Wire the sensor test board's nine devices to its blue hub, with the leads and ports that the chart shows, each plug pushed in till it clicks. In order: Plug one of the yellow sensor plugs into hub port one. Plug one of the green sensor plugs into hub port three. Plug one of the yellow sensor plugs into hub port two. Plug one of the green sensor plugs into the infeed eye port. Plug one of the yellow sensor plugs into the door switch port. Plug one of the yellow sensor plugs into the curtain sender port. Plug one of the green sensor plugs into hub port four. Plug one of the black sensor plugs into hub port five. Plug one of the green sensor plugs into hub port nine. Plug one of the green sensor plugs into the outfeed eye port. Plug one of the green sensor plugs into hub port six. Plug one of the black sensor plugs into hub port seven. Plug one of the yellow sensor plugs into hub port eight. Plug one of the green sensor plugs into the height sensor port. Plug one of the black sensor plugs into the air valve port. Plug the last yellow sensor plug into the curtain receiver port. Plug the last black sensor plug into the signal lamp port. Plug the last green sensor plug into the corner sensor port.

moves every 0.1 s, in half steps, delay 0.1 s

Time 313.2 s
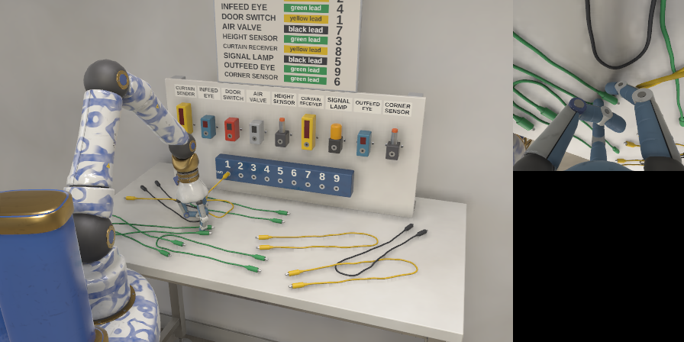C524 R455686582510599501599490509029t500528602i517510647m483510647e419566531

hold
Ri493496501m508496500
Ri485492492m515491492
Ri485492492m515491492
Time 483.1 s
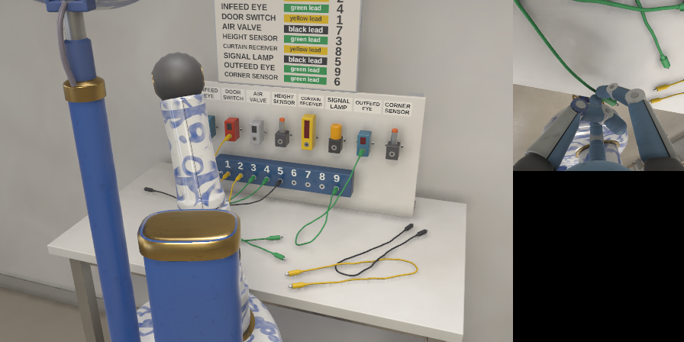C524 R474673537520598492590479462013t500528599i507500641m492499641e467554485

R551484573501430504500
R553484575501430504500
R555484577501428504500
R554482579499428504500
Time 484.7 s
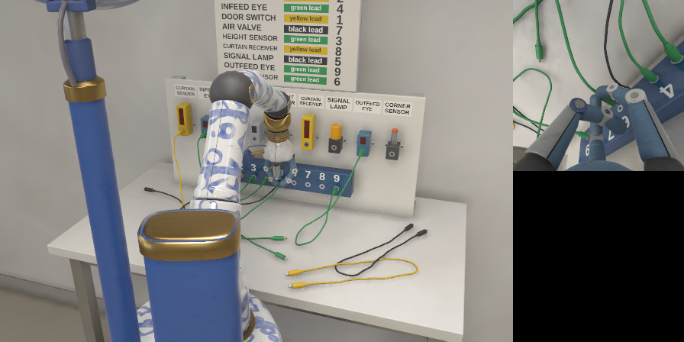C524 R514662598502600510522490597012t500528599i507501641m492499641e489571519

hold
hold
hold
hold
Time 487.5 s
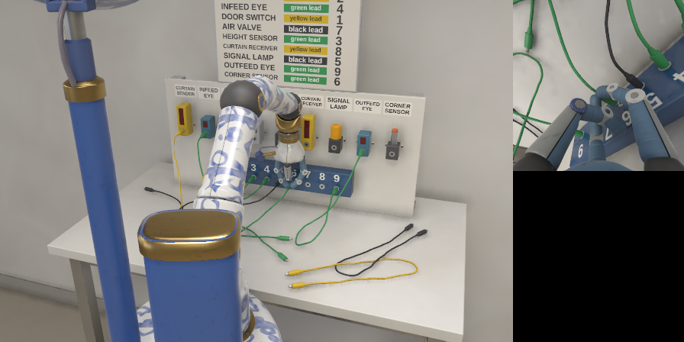C524 R521665601502600507519493598013t500528599i507501641m492499641e493578524

R503506507
R507506507
R507506507
R505502507504500501500
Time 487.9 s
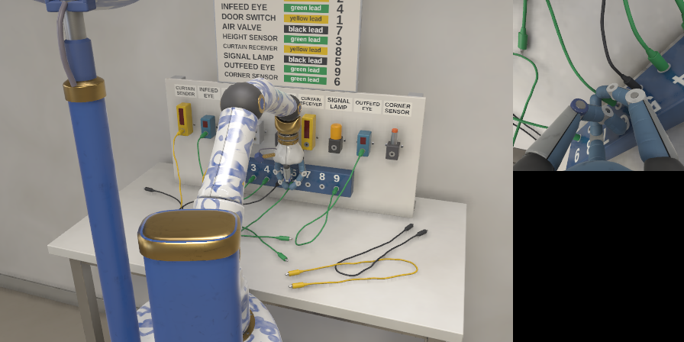C524 R521667603502600507519493598012t500528600i507501641m492499641e493579526

R501498506510500500500
R501496506517500497500
R501498504519500495500
R501496504515500497500
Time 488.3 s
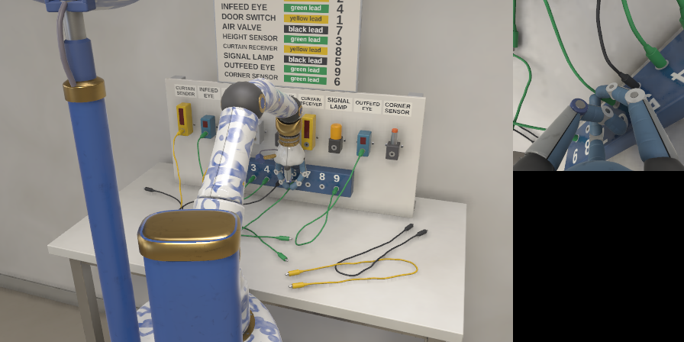C524 R522667604502599513519487597013t500528599i508499641m492498641e493578524

hold
hold
hold
R503500507513500498500
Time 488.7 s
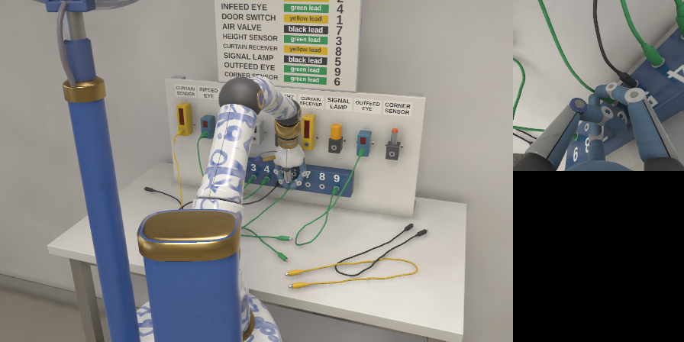C524 R522667604504598519519481596013t500528599i508498641m492497640e493575522

R504500509525500497500
R506498511521500496500
R508496514
R507498518
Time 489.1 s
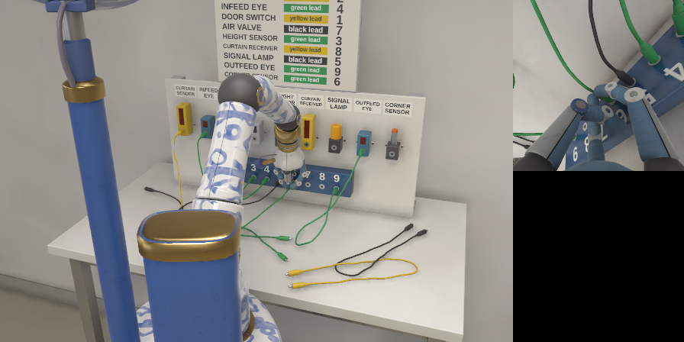C524 R522667605505596529519470594014t500528599i508497640m492495640e493572519

R507498516
Rt500500501
Rt500500502
hold
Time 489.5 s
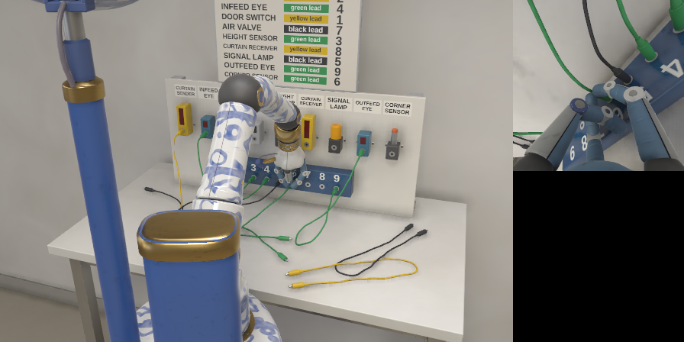C524 R523667607505595530519470594016t500528600i508494639m493492638e493573519

Rt500501502
hold
R500498498t500500498
R498498489
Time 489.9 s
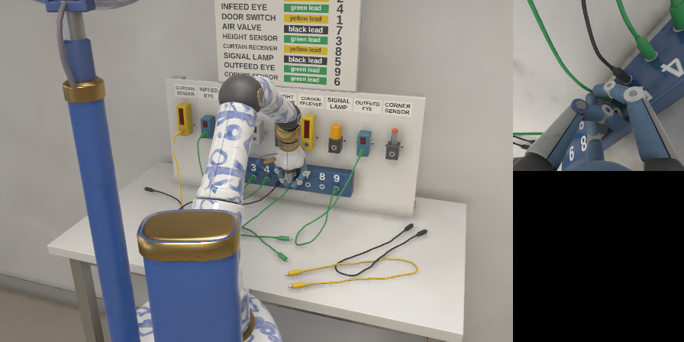C524 R523667607505595530519470594016t500528602i508495639m493492639e493573519

R498498489
hold
hold
hold
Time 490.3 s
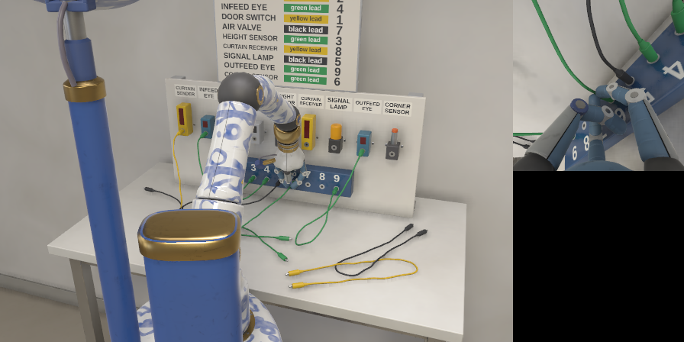C524 R522667606506595530519469593013t500528600i508500641m492497641e493572518

Rt500500502i506504502m494504502
Ri507504499m493504499
Rt500500502
Ri508505501m492506501
Rt500500498i507506504m493507505
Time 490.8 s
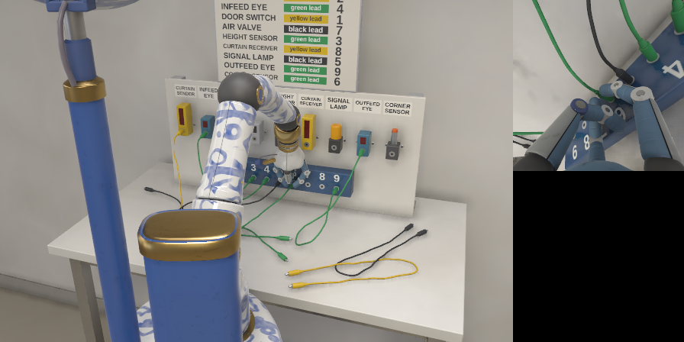C524 R523667606506595530519469593021t500528602i513503640m486501640e493572518

Ri502505504m498506504
Ri499503503m501504503
Ri499501503m502503503
R500500500i499501502
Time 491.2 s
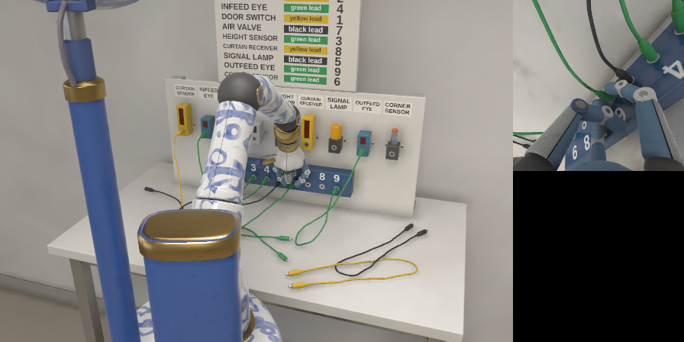C524 R523667606506595530519469593028t500528600i517509645m483508644e493572518

Rt500500501
hold
Rt500500502
Rt500500502
R499494496
R498488489
R501476476500502500500
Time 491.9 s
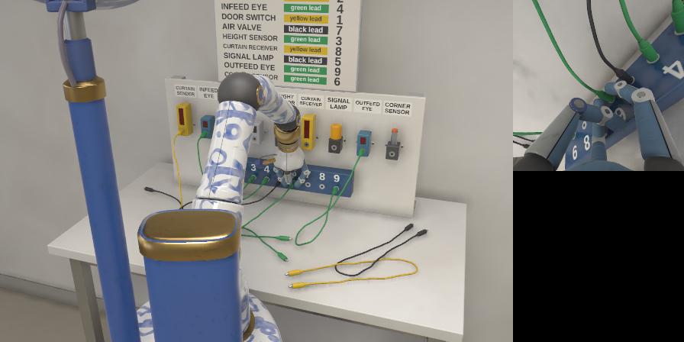C524 R522667605506595530519469593028t500528602i516510646m483510647e493571518

R505466462500506500500
R519454444498512500500
R533448431498516502500
R552444420496520501500
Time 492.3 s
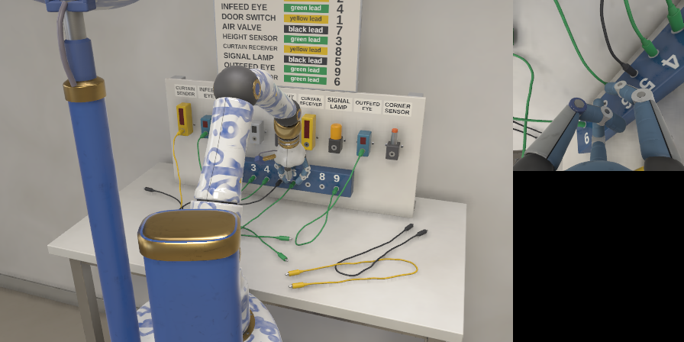C524 R524660598507595530523469592028t500528602i516510646m483510647e491566511

R565442413496524501500
R570446409496524501500
R576450409496522501500
R583456414496516501500
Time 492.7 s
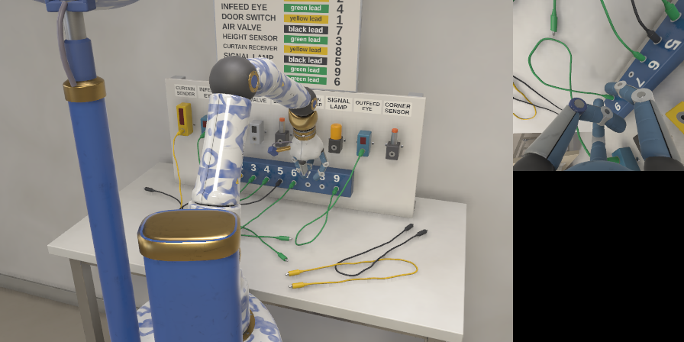C524 R534650583511596528535470589028t500528602i516510646m483510647e491558497

R589462419498512502500
R597478429498510500500
R605494440498506500500
R611514460498504500500
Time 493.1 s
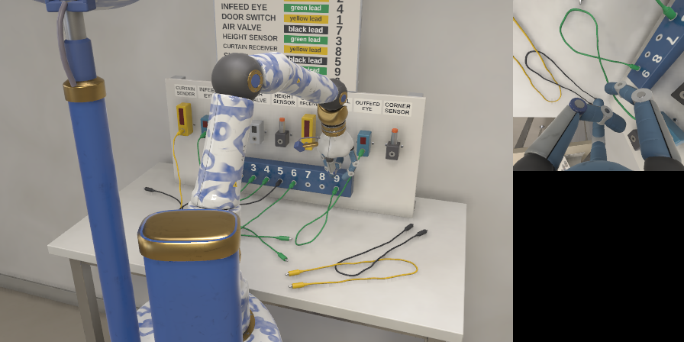C524 R554641563513596525546472584028t500528602i516510646m483510647e494556490

R612532476498506500500
R611548494498508500500
R608560510500510500500
R605570524500514500500
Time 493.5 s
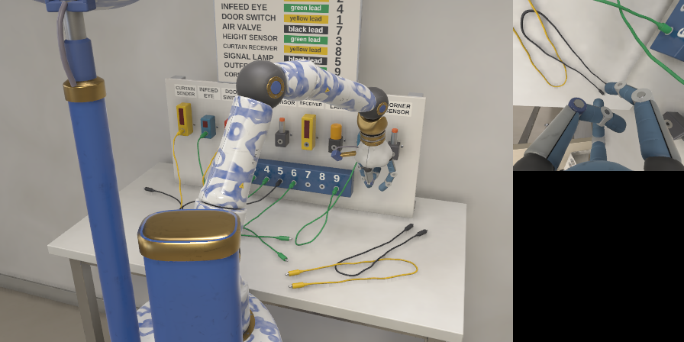C524 R578647557513596523549474583028t500528602i516510646m483510647e506562497

R600574531498518498500
R597578537498520498500
R592576540500522498500
R582570538500524500500
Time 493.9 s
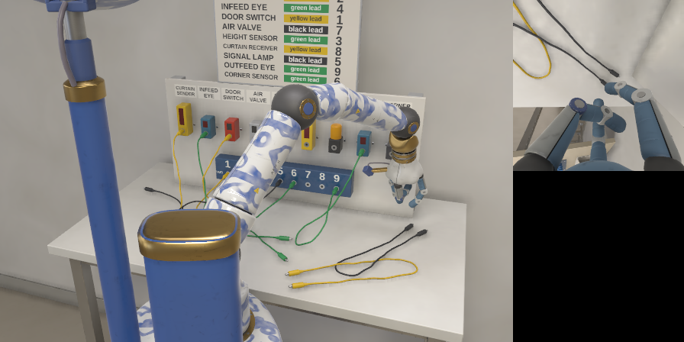C524 R599662562515597520559475577028t500528602i516510646m483510647e523579509

R569560535500522498500
R550544528500516498500
R531528518500510498500
R515512509
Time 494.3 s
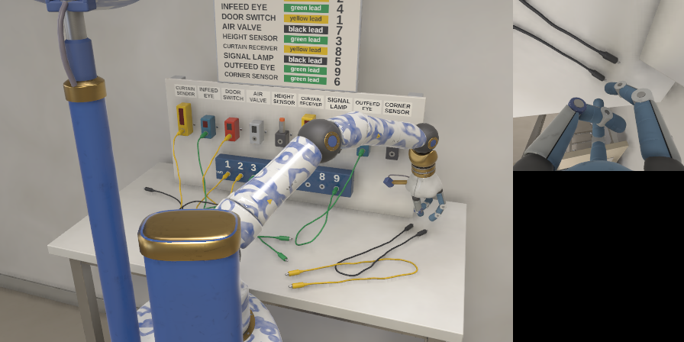C524 R613674568516597517569477569028t500528602i516510646m483510647e535599516

R503504505502502498500
hold
hold
R500498500
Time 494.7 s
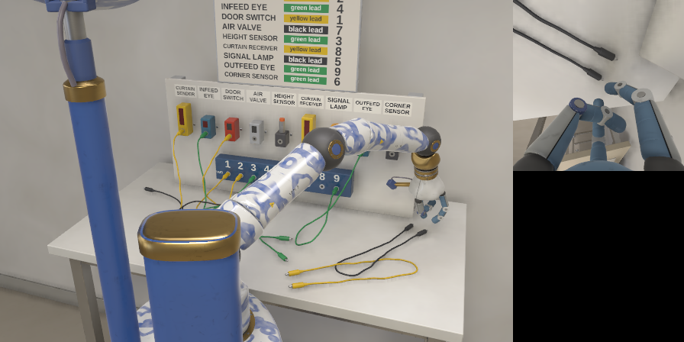C524 R616676569517597517571476566028t500528602i516510646m483510647e537602516

hold
hold
hold
R491508496
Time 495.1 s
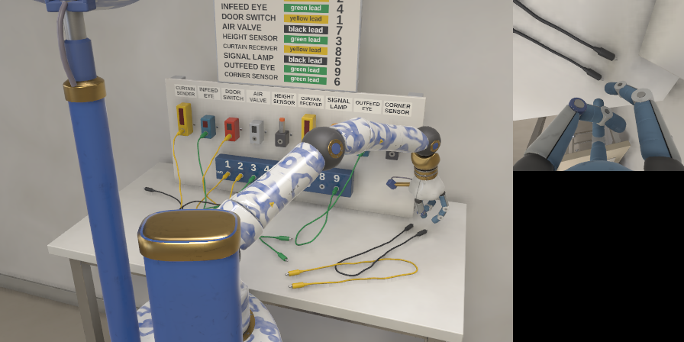C524 R616676569517597517571476566028t500528602i516510646m483510647e536602516

R479520490
R468534486
R466540487
R477536492
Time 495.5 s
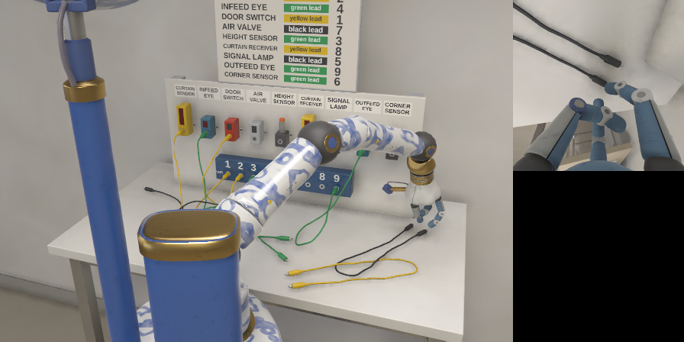C524 R612680568517597517571476566028t500528602i516510646m483510647e534598516

R491524496
R498514500
R500504500
hold
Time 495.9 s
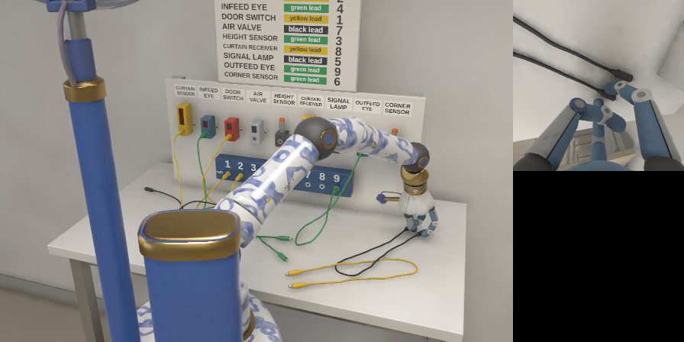C524 R609686567517597517571476566028t500528602i516510646m483510647e532597517

hold
hold
hold
R500502500
R500504500
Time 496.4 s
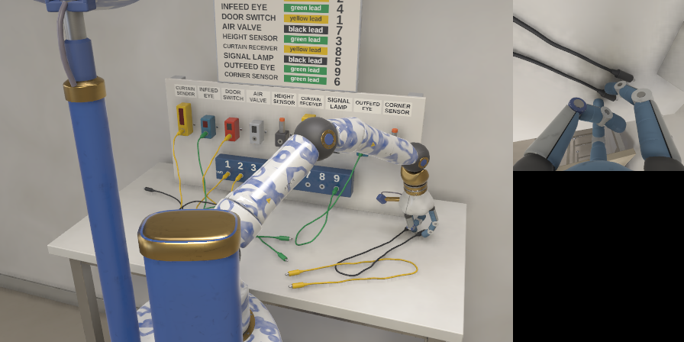C524 R609686567517597517571476566028t500528602i516510646m483510647e532597517

R500504500
R500504500
R500504500
R500504500
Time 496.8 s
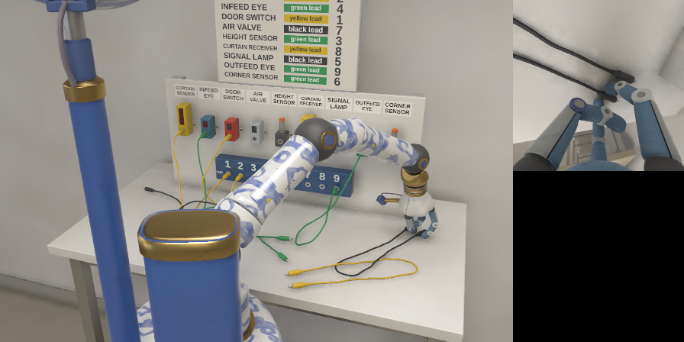C524 R609687567517597517571476566028t500528602i516510646m483510647e533597517

R500504500
R500500500
Rm499500500
hold
Rm498500501
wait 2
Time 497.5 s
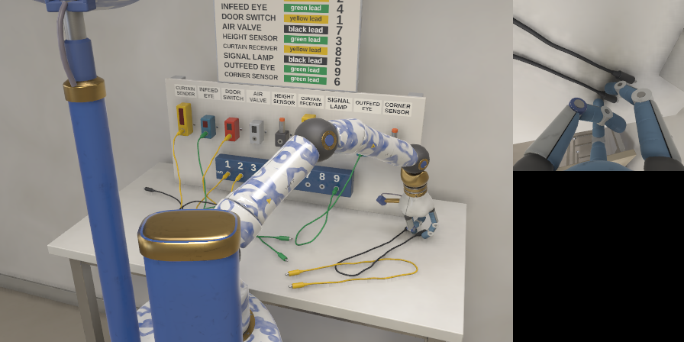C524 R609687567517597517571476566028t500528602i516510646m483509647e533597517

R498498500
Rm499501501
R498498500500498500500
Rm501500500
Rm501500499
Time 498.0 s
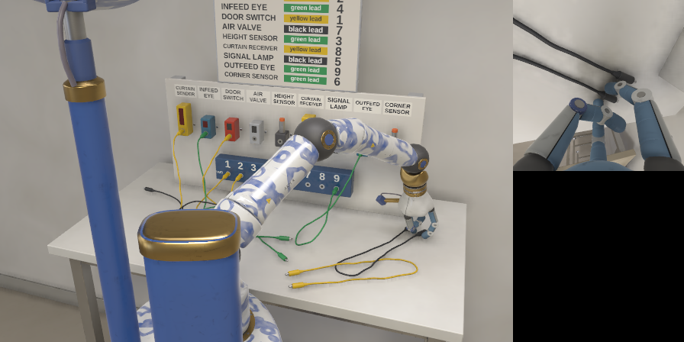C524 R609687567517597517571476567029t500528602i516510646m482510647e532597517

hold
Ri493496500m508496499
Ri486491492m515491492
Ri486491492
Ri486492491m514492491
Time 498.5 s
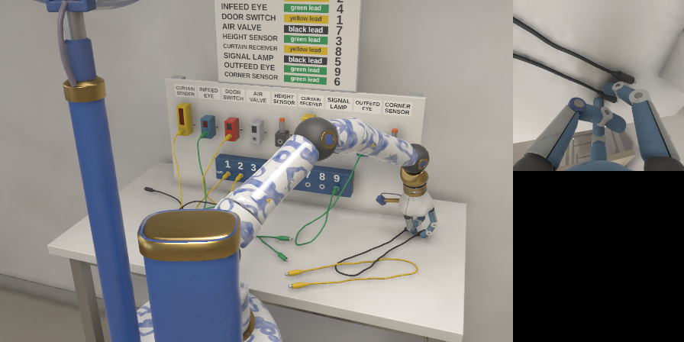C524 R609687567517597517570476567020t500528602i511507646m489507646e532597517

Ri485494490m515494490
Ri485496490m515496490
Ri485498491
Rt500500498m515499491
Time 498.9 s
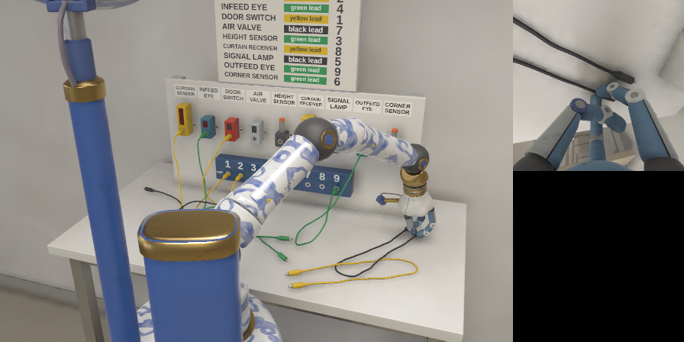C524 R609687567517597517570476567014t500528602i508500642m492500642e532597517

Rt500500497
hold
hold
hold
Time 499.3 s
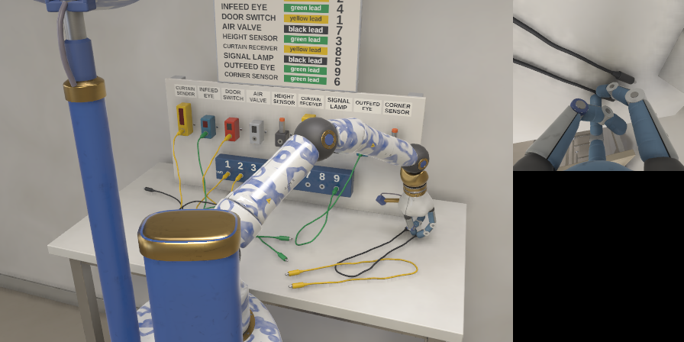C524 R609687567517597517570476567014t500528600i508500642m491500642e532597517

hold
R500490498
R498480498
R491462494500498500500
R481446490498496500500
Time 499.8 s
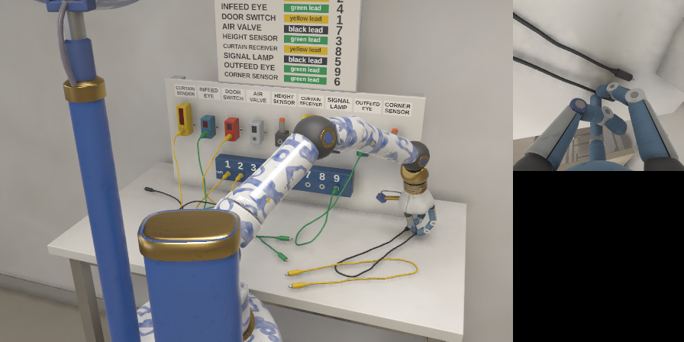C524 R609684566517597517570476567014t500528599i508500642m491500642e532596517

R463428479498490500500
R445420469498486502500
R428414460497484504500
R418414458497484504500
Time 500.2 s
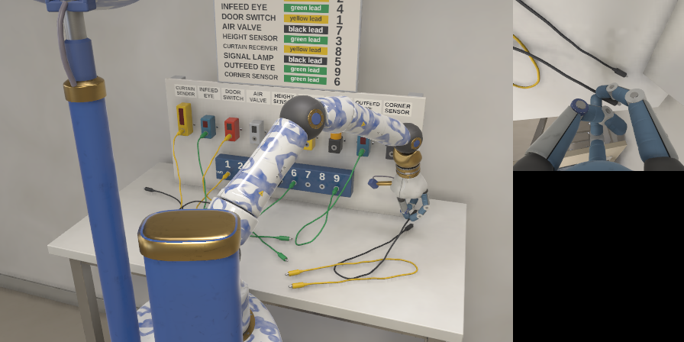C524 R600669561516597517565476572013t500528599i508500641m493500641e525583512

R409418463497484504500
R404422468497486504500
R398428481497488504500
R393434496497490504500
